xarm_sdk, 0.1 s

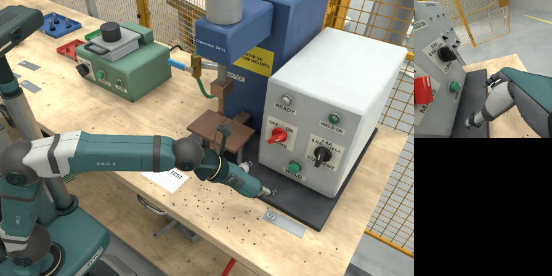R 530 447 992, 4 82 -58, 93 -24 -27, 56, tips 15 -3 125, 15 93 125, 6 43 74. Camera 770 -100 1673, -44 59 -68, 80 60 -1
arm.set_servo_cartesian([529.8, 447.2, 992.4, -154.6, -50.3, 55.3])
arm.set_gripper_position(494)
arm.move_thumb(14.9, -2.6, 125.0)
arm.move_index(15.0, 93.3, 125.1)
arm.move_middle(5.9, 43.2, 74.3)

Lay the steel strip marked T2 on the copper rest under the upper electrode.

arm.set_servo_cartesian([531.7, 444.5, 980.1, -162.0, -45.4, 65.9])
arm.set_gripper_position(395)
arm.move_thumb(14.9, 5.9, 120.7)
arm.move_index(15.6, 82.7, 113.6)
arm.move_middle(5.9, 43.2, 74.2)
